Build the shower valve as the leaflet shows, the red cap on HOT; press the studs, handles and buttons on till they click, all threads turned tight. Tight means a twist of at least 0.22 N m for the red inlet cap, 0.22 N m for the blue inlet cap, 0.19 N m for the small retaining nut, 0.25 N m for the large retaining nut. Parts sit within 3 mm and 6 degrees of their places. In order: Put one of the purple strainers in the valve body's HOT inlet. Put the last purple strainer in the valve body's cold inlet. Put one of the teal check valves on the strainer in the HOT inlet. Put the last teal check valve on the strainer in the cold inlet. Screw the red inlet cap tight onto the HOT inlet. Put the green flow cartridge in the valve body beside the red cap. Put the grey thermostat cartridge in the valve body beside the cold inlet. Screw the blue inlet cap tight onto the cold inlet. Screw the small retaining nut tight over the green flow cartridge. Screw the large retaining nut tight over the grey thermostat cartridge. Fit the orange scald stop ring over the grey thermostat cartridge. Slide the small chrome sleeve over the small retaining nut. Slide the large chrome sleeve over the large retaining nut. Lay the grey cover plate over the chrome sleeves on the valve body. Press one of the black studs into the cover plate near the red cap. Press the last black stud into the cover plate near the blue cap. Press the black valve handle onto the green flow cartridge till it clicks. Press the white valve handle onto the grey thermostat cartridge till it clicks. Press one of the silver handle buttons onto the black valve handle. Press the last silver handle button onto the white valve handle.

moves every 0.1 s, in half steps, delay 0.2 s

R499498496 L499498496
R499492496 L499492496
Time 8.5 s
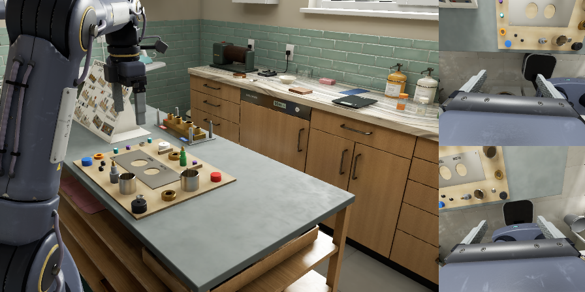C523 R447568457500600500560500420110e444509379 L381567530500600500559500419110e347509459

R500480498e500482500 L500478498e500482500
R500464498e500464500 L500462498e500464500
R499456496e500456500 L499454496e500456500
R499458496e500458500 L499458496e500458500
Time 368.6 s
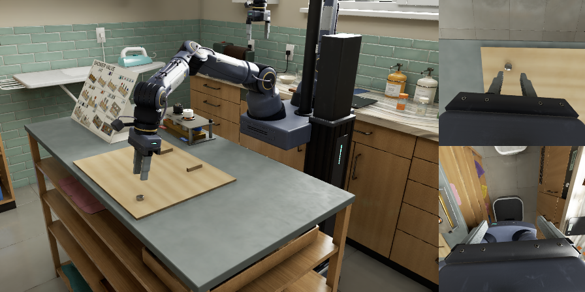C523 R547552716500600500576500565110e624496702 L444623485485598489441500581037e476551567

hold
hold
hold
hold
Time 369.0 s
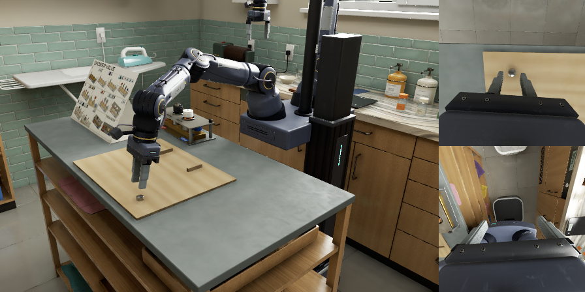C523 R547552716500600500576499565110e624496702 L444627483484598488441500581037e477556563

hold
hold
L502498502
L503498504
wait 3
L502508500
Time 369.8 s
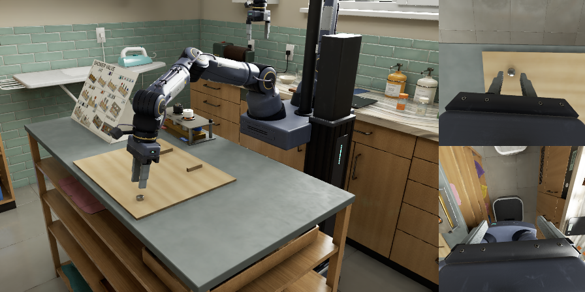C523 R547552716501600500576499565110e624496702 L444627483484598488441500581037e477556564

L502520500
L502536502
L502546502
L500542502
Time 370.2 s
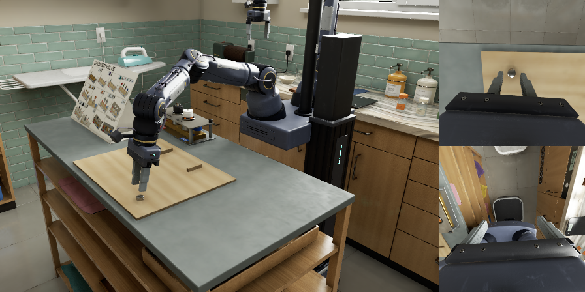C523 R547552716501600500576499565110e624496702 L444630483484598488441500581037e477557563

L502526502
L502510502
hold
hold
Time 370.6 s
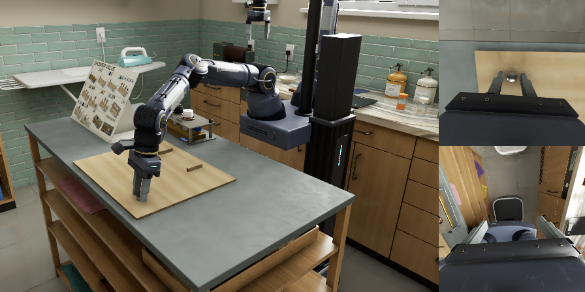C523 R547552716501600500576499565110e624496702 L444638483484598488441500581037e476561563

L502498500500500500474
hold
hold
hold
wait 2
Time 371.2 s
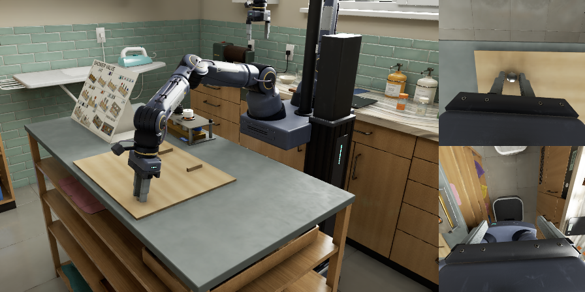C523 R547552716501600500576499565110e624496702 L444638483484598488441500581024e476561562

hold
hold
L503482504
L504466511
L508454543e480448548
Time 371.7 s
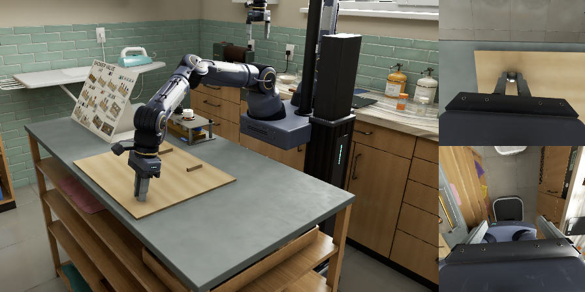C523 R547552716501600500576499565110e624496702 L444638483484598488441500581021e476561562

L514452581e471420580
L521458610e477406599
L526466625
L526472627
